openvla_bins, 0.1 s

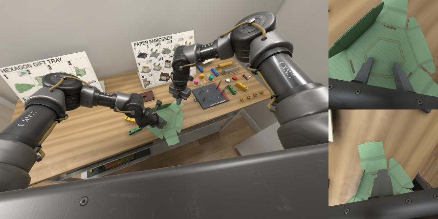R 85 -41 739, 4 61 79, 82 43 -37, 0. L -15 64 743, 33 14 94, 76 55 -34, 44. Base. Camera 680, 0 -53 -85

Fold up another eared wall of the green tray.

136 137 123 130 121 119 0 128 128 128 128 128 128 103 128 128 128
